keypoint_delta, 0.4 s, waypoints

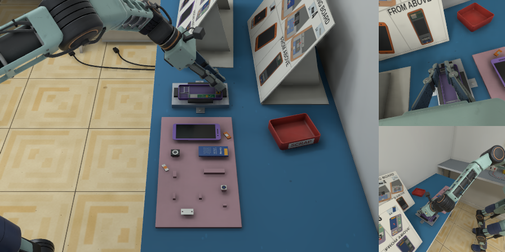R 82 844 1032, 68 73 0, 0 0 -100, 17. Camera 1692, 0 70 71, 100 0 0

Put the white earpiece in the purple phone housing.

R500500500500499506500499494
